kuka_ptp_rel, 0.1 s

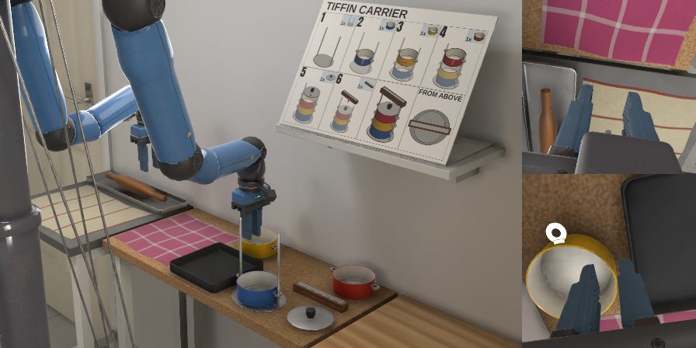R joints -14 15 69 0 -84 -73, 508 -109 78, 0 0 -100, -100 5 0, 22. L joints 6 7 98 0 -106 -101, 477 256 186, 0 0 -100, -100 9 0, 32. Torso joints 830. Base. Camera -792 -1335 876, 69 64 -34, 68 -74 0

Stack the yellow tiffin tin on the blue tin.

R: PTP_REL {A1 -0.41, A2 0.81, A3 -2.56, A4 0.12, A5 1.69, A6 0.04}
L: PTP_REL {A1 -0.07, A2 -0.01, A3 0.03, A4 -0.03, A5 -0.02, A6 0.06}
